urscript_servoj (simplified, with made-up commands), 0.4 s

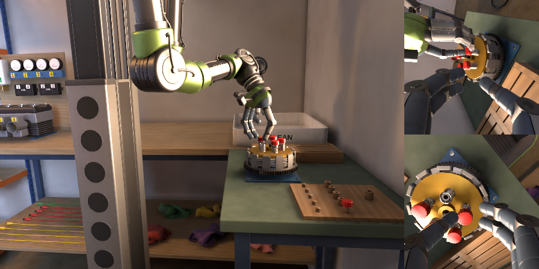R joints -56 0 100 -41 -101 -91, 351 53 973, 1 0 -100, -77 64 -1, 28, tips 0 -27 147, 12 19 147, -12 17 146. L joints 23 -13 110 20 -108 -97, 364 176 1014, 9 -87 -48, -20 45 -87, 20, tips 0 19 146, 12 -18 146, -12 -18 147. Torso joints 811. Base. Camera 295 -873 1167, -13 97 -20, 99 12 -3
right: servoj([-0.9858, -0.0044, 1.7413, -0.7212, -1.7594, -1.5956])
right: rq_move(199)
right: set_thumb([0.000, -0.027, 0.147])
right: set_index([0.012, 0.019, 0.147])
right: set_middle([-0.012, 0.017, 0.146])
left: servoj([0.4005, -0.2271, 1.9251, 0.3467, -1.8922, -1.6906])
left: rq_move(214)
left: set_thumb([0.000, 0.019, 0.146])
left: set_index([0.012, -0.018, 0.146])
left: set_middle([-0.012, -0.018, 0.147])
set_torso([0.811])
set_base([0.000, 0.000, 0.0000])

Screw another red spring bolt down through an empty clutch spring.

right: servoj([-0.9450, 0.0146, 1.7145, -0.7119, -1.7327, -1.6209])
right: rq_move(223)
right: set_thumb([0.000, -0.015, 0.144])
right: set_index([0.012, 0.018, 0.147])
right: set_middle([-0.012, 0.018, 0.147])
left: servoj([0.3999, -0.2246, 1.9218, 0.3467, -1.8924, -1.6894])
left: set_thumb([0.000, 0.020, 0.146])
left: set_index([0.012, -0.017, 0.146])
left: set_middle([-0.012, -0.019, 0.147])
set_base([-0.001, 0.000, 0.0000])
